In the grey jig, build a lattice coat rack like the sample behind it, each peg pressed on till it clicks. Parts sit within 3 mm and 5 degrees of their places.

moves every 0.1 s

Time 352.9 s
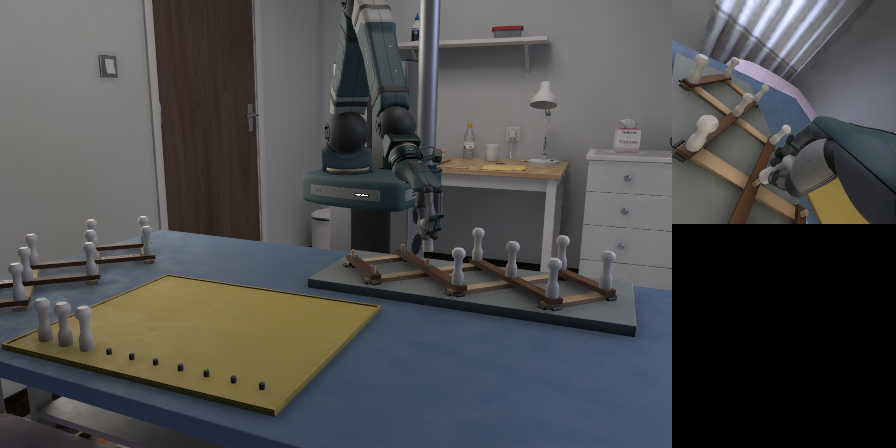C513 R537560509503599485523484404004t515534624i524553625m506554625e511445600

R500503500
hold
hold
hold
R499505499
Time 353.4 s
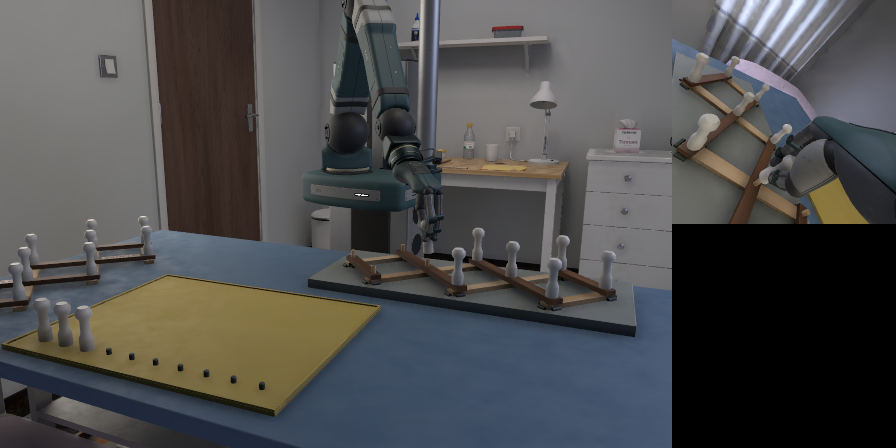C513 R537560509504599485523484404004t515534624i524553625m506554625e511445599

R498509498
R498509497
R499504498
R500502500
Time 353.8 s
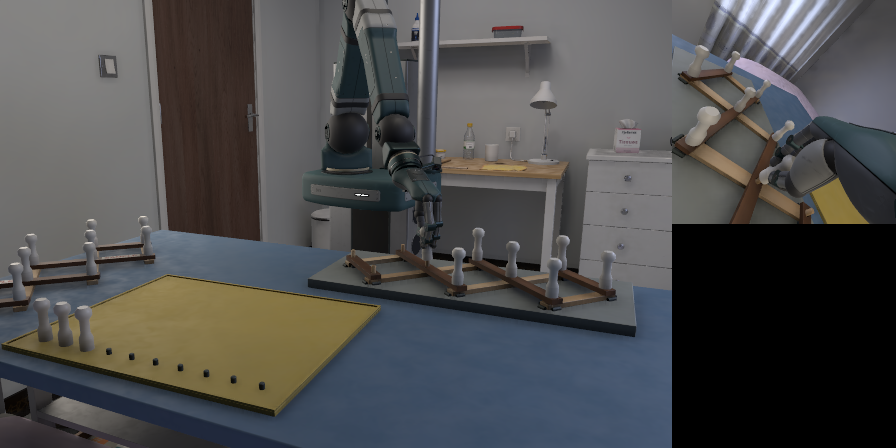C513 R536563508503599485523484404004t515534624i524553625m506554625e512447597

R501502501
R501502501
R500501501
R499501501
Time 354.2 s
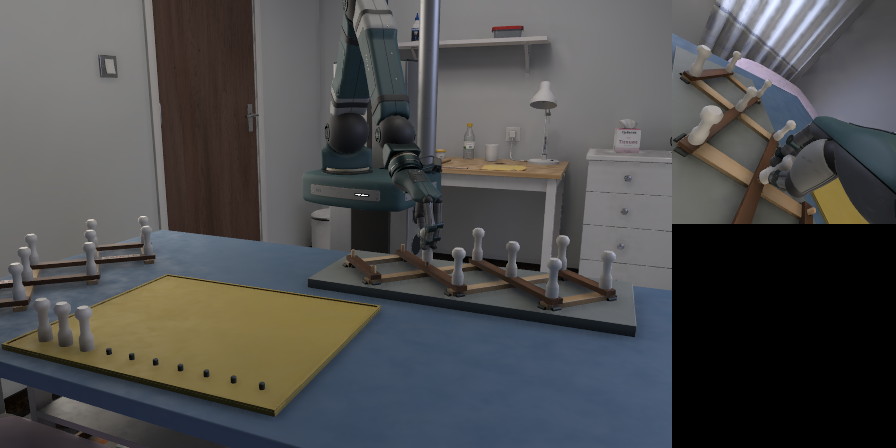C513 R537564509503599485523484404004t515534624i524553625m506554625e512447596

R499501501
R500502500
R501503499
R501503499
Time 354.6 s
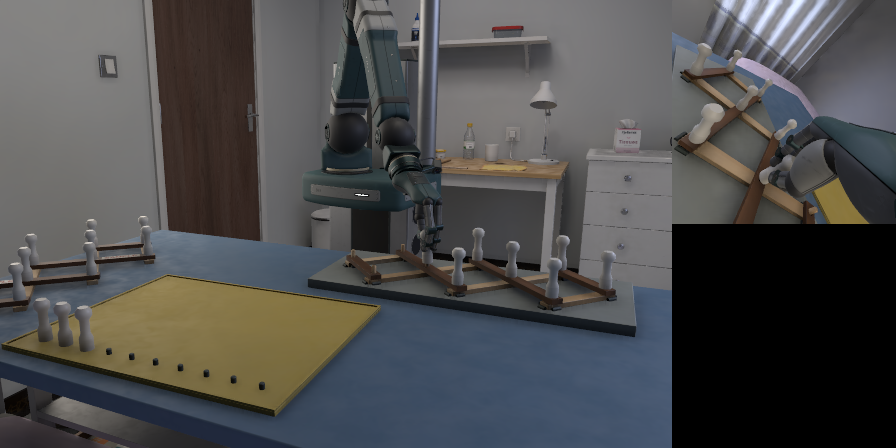C513 R537565509503599485523484404004t515534624i524553625m506554625e512447596

R501503500
hold
R501501500
hold
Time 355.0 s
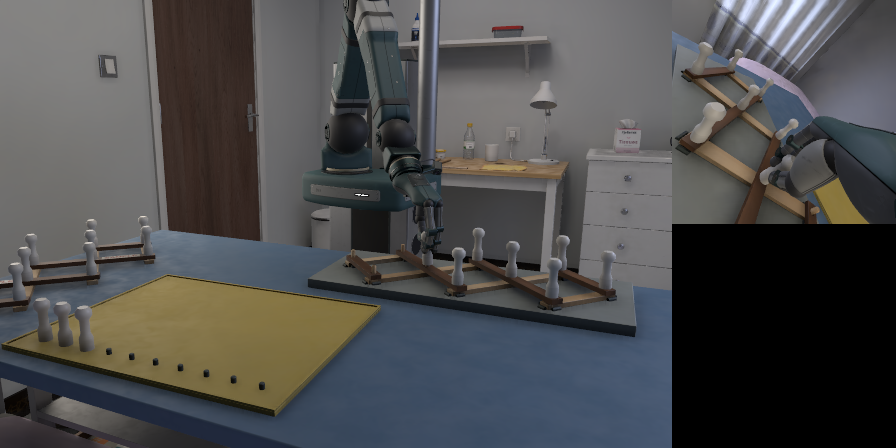C513 R537566509504599485523484404004t515534624i524553625m506554625e512448595

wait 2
Rt501509497i499496498m500496498
hold
R501500500t501510497
hold
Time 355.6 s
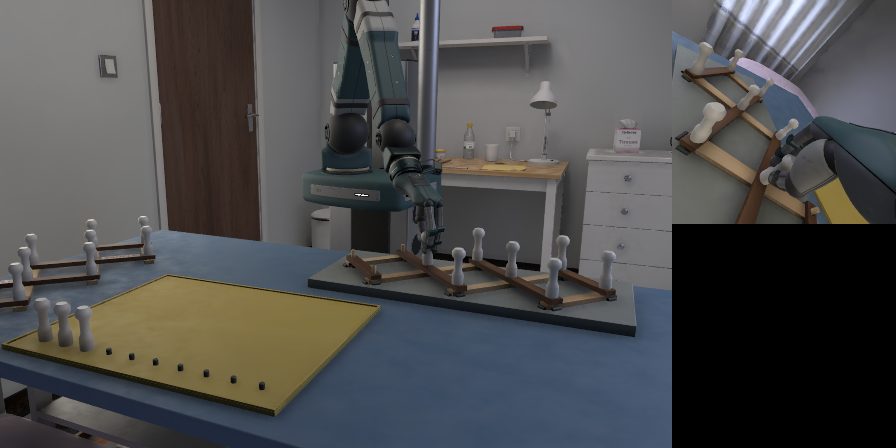C513 R537566509504599485523484404004t515534624i524552625m506554625e512448595

hold
Rt501508498i499497499
hold
R500502500m500496499
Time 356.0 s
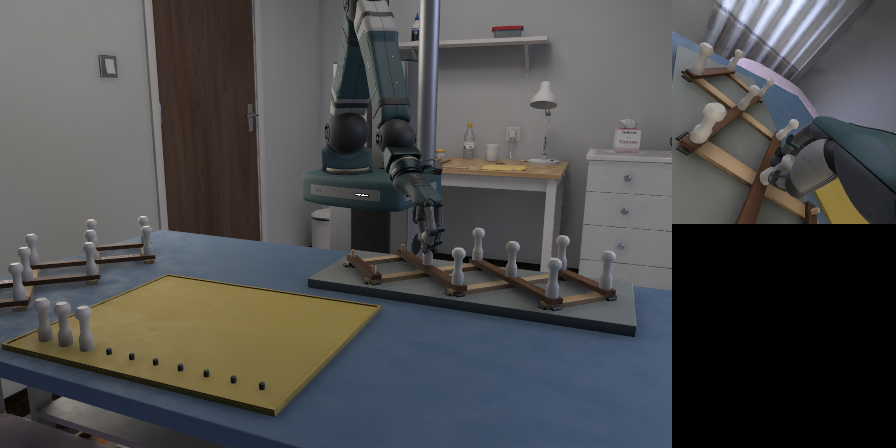C513 R537566509504599485523484404005t515534624i524553625m506554625e512448595

R500505500
R501507500
R501508500
R500509500t501509497m499496498
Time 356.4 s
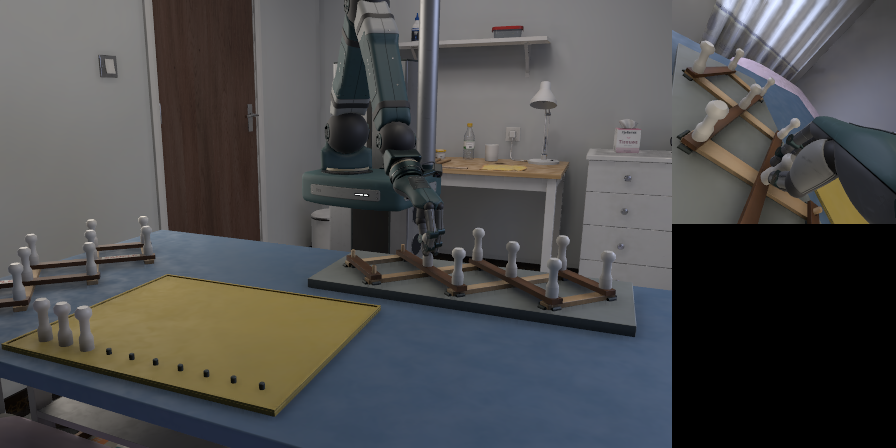C513 R537567509504599484523484404005t515534624i524552625m507554625e513448594

R500511500t502511497i498496499m499495498
R500512500t502512496m499494497
R500512499t501511497i498494498
R500513499
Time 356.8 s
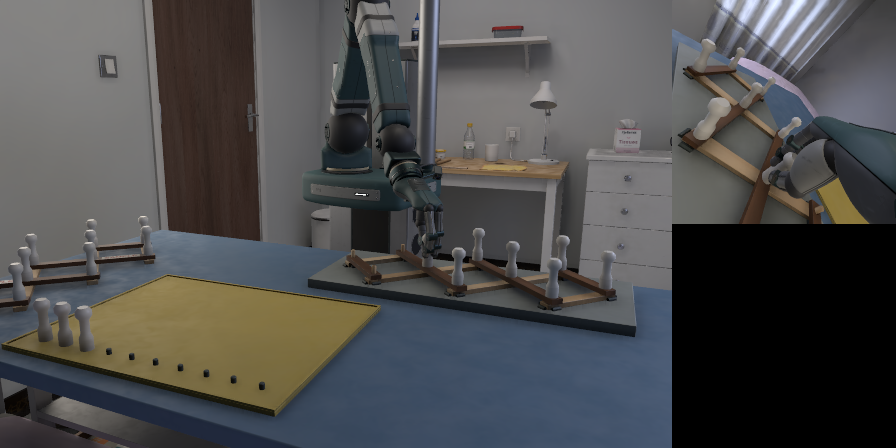C513 R537568509504599484523483404004t515535623i524553625m506555625e513449593

hold
hold
R501505500t501506499i499497499m500497499
R501500500500500500500t500501500i500501500m500499500
R501499499t500498500i500502500m500502500
